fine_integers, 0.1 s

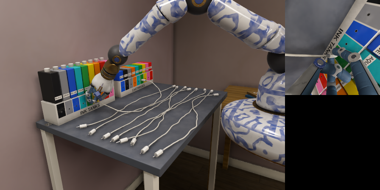R 717 244 58, 60 3 -80, 80 4 60, 19, tips 0 28 100, 12 1 148, -12 2 148. Base. Camera 36 803 352, 57 -76 -31, -81 -59 -4
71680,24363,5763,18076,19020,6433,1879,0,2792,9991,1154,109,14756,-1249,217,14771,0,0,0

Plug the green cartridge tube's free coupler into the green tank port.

72072,24430,5736,18074,19017,6438,393,0,2784,9997,60,189,14278,-56,186,14298,18,1,0
